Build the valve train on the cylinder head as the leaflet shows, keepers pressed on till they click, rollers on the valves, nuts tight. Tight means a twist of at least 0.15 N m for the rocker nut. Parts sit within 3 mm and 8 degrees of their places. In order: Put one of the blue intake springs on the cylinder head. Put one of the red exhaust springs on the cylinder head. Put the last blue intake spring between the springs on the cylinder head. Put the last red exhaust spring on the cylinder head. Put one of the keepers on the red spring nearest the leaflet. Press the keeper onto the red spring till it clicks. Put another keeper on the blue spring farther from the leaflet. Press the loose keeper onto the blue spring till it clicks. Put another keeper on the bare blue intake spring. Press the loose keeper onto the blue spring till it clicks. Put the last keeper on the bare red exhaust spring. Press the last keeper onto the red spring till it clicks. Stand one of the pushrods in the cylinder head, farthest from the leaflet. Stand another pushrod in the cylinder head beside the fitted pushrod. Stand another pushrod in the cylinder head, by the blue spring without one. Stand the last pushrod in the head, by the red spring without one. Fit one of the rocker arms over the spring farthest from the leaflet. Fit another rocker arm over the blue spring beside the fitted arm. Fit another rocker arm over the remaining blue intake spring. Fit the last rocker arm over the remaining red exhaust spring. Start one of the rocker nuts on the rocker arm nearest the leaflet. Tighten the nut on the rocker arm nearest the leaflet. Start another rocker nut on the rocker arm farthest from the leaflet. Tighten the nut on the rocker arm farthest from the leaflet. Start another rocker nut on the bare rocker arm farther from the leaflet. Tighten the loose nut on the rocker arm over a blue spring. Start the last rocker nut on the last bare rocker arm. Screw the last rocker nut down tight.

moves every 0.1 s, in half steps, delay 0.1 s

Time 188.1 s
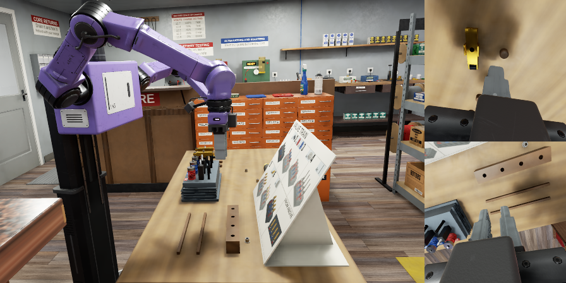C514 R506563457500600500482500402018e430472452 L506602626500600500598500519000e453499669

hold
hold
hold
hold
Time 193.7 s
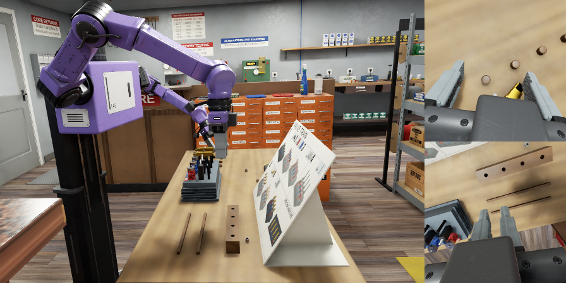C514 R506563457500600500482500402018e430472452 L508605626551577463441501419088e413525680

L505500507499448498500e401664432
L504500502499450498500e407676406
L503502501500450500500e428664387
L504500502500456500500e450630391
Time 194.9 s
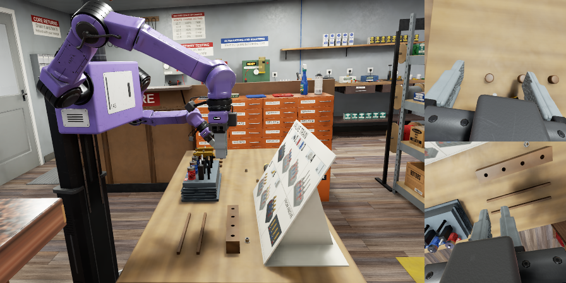C514 R506563457500600500482500402018e430472452 L509605628563577487480500402088e394561658

L505466504505508518500
L513432508508516533500e591446569
L515406512513522547500e627428576
L518382512517526556500e657398577
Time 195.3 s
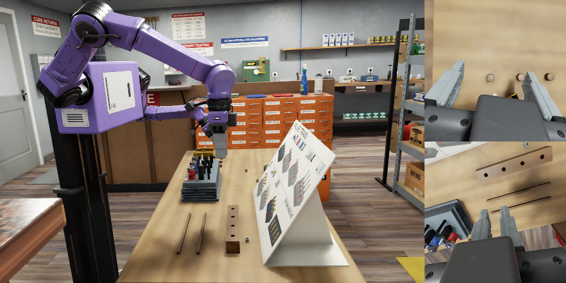C514 R505563458500600500482500402018e430472452 L511596629550586486473500404088e405555667

L516372513520528561500e670356573
L516370513522526560500e660324558
L514374517524526556500e646290534
L511392517522520546500
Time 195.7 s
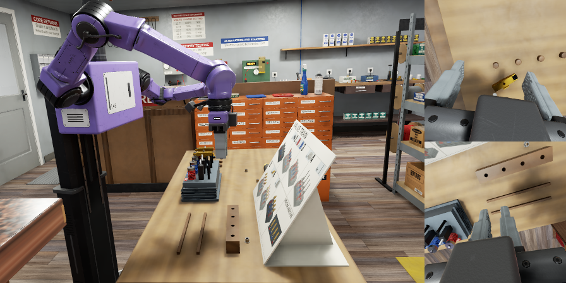C514 R506563458500600500482500402018e430472452 L513576631517598492459500409088e432529677

L508414516518516536500
L506444508511510524500e546386486
hold
hold
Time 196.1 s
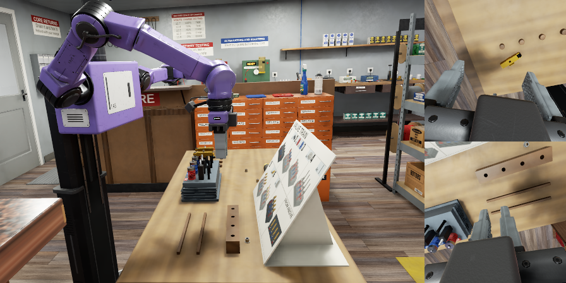C514 R506563457500600500482500402018e430472453 L515565633500600500452500412088e442508676

hold
hold
hold
hold
L503500501503502498500
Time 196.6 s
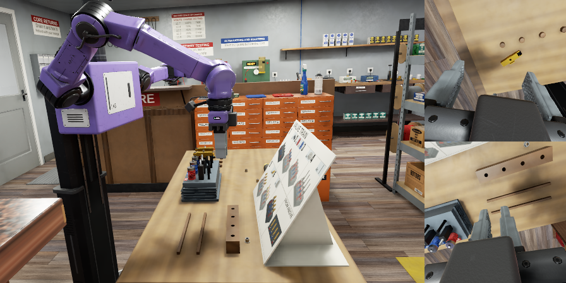C514 R506563458500600500482500402018e430472452 L515565633500600500452500412088e443506675

L511502505508510494500
L523506509518520488500
L535510512526532482500
L547512512537546477500e522452483
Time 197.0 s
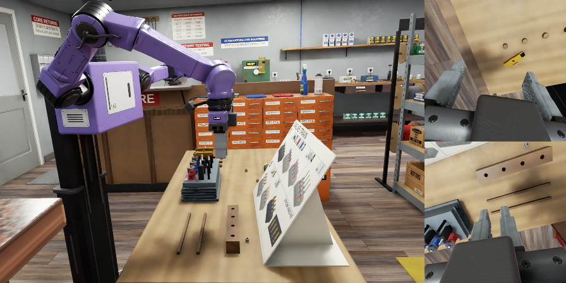C514 R506563458500600500482500402018e430472452 L516565633502600504448505415088e444505675

L557510512545560474500e528444476
L567506505553576471500e530434470
L573504497559590469500e535426459
L575502483564606473500e537418448
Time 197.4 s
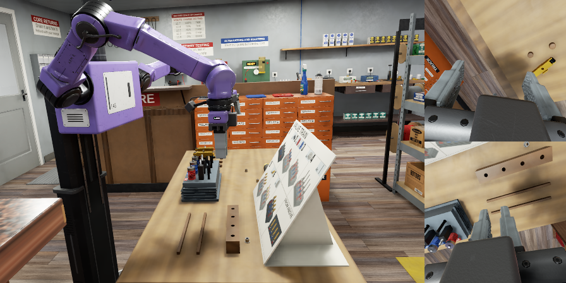C514 R506563457500600500482500402018e430472452 L527567636524593527424535445088e450493670

L572502463570622479500e539412437
L563506443575636485500e539412425
L554510427578650493500e535416420
L547508417582662503500e526426424
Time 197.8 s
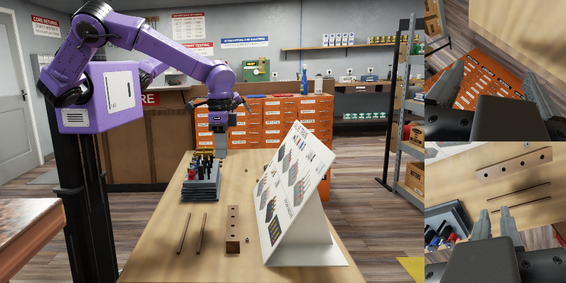C514 R506563457500600500482500402018e430472452 L538568629557576532417552522088e456478658

L541502414587670506500e515440434
L535496416592674507500e507452447
L520496423597676504500e500460457
L505498436600676502500e497466463
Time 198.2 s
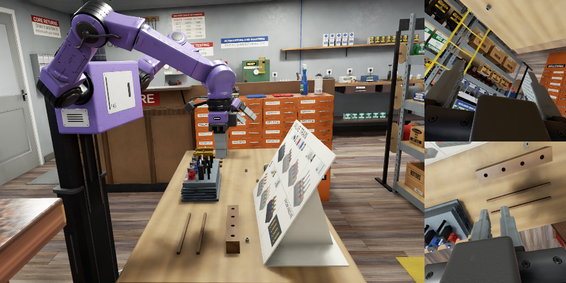C514 R506563457500600500482500402018e430472452 L545568615573569503479517596088e459469647

L485504452602676501500e495468467
L466508472600674502500
L449512493596668502500
L436516517591662506500e493474471
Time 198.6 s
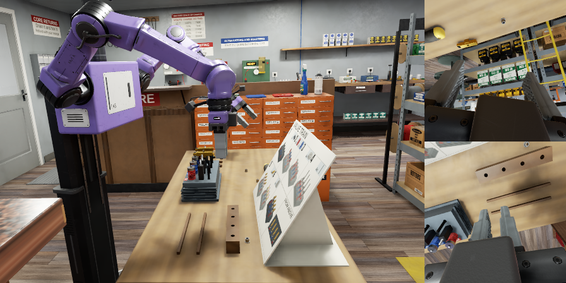C514 R506563457500600500482500402018e430472452 L543569607560576476570465562088e458464642

L428516540583654509500e493474471
L427510560577646513500e493476468
L427504571567634517500e494478470
L433498579560622520500e494482473
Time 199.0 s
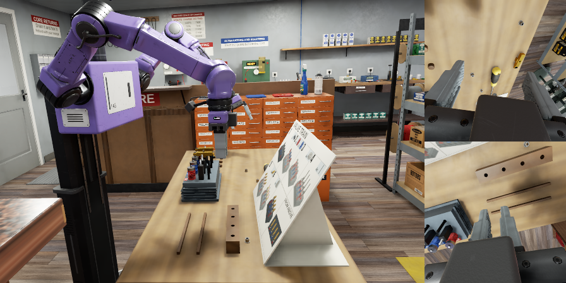C514 R506563457500600500482500402018e430472452 L532572614533591475586460468088e457460637

L439492580552606523500e495484475
L446486578543590524500e495486479
L455484569535574522500e496488481
L466484557525558519500e499490484
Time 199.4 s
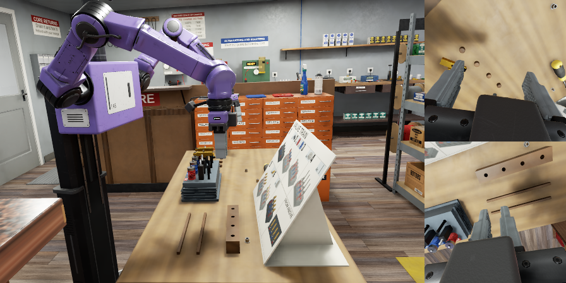C514 R506563457500600500482500402018e430472452 L521570627510599490553487416088e455457634

L476488543519540514500e499494488
L485492525511524509500
L492496513
hold
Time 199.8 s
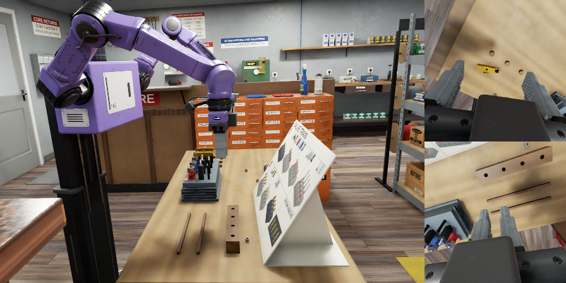C514 R506563457500600500482500402018e430472452 L517569634501600499532499405088e455457633

hold
hold
L492514496504500495500
L482532491507500488500
